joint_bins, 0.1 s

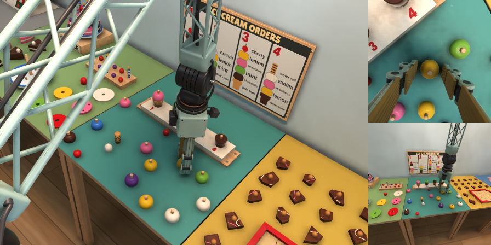R joints -12 57 116 0 7 57, 683 138 28, 0 0 -100, -71 -71 0, 59. Torso joints 224. Camera 62 -288 883, 60 43 -67, 64 -76 9

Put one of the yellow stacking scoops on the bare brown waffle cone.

128 128 128 128 128 128 46 128
